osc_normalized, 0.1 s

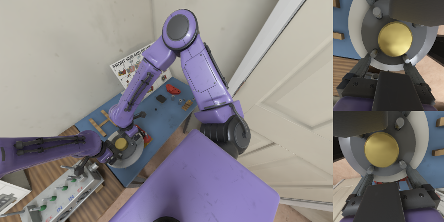R 386 -80 84, 0 6 -100, 100 7 0, 94. L 377 46 84, 1 -5 -100, -100 -7 0, 94. Base. Head -46 56. Camera 100 -51 660, 39 -40 -83, -72 -70 0

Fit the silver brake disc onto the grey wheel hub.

[0.003, -0.031, 0.006, 0.000, 0.000, 0.000, -1.00, -0.004, 0.031, 0.003, 0.000, 0.000, 0.000, -1.00, 0.000, 0.000, 0.000, 0.000, 0.000]
